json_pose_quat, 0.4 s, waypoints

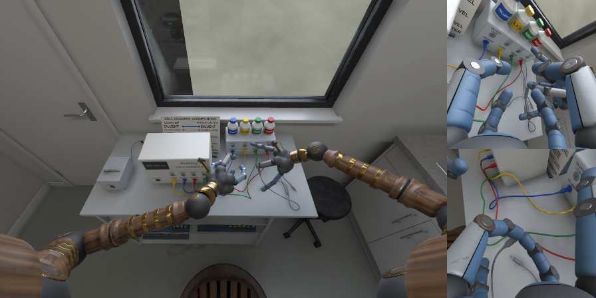R 628 -179 983, 16 75 -64, 48 -63 -61, 0, tips 0 -8 164, 123 0 175, 0 7 164, -116 0 177. L 576 -43 1073, 82 -44 -36, 37 -6 93, 56, tips 0 38 179, 38 0 179, 0 -38 179, -38 0 179. Base. Head 0 50. Camera 113 -2 1745, 64 0 -77, 0 -100 0
{"right": {"position": [0.628, -0.179, 0.983], "rotation": [0.386, -0.885, -0.193, -0.176], "gripper": 0.000, "thumb": [0.000, -0.008, 0.164], "index": [0.123, 0.000, 0.175], "middle": [0.000, 0.007, 0.164], "ring": [-0.116, 0.000, 0.177]}, "left": {"position": [0.576, -0.043, 1.073], "rotation": [0.504, 0.680, 0.464, 0.260], "gripper": 0.056, "thumb": [0.000, 0.038, 0.179], "index": [0.038, 0.000, 0.179], "middle": [0.000, -0.038, 0.179], "ring": [-0.038, 0.000, 0.179]}, "base": [0.000, 0.000, 0.000], "head": [0.001, 0.874]}

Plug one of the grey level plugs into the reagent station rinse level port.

{"right": {"position": [0.641, -0.184, 0.998], "rotation": [0.494, -0.848, -0.093, -0.169], "thumb": [0.000, 0.002, 0.155], "index": [0.128, 0.000, 0.172], "middle": [0.000, -0.008, 0.151], "ring": [-0.115, 0.000, 0.178]}, "left": {"position": [0.586, -0.066, 1.071], "rotation": [0.567, 0.637, 0.479, 0.207]}}
